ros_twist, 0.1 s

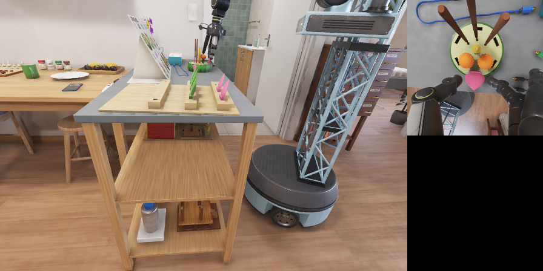R 636 -22 944, 12 9 -99, 44 -90 -3, 55, tips 0 -41 176, 30 117 164, 0 37 178, -30 120 162. Base. Camera 262 1193 1072, 27 -83 -48, -94 -33 5

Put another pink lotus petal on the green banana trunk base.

twist: {linear: {x: -0.050, y: 0.036, z: 0.168}, angular: {x: 0.00, y: 0.00, z: 0.00}}
gripper: {position: 0.057}
thumb: {thumb_x: 0.000, thumb_y: -0.011, thumb_z: 0.000}
index: {index_x: 0.000, index_y: 0.013, index_z: -0.013}
middle: {middle_x: 0.000, middle_y: 0.000, middle_z: 0.000}
ring: {ring_x: 0.000, ring_y: 0.000, ring_z: 0.000}
cmd_vel: {linear: {x: 0.000, y: 0.000}, angular: {z: 0.00}}
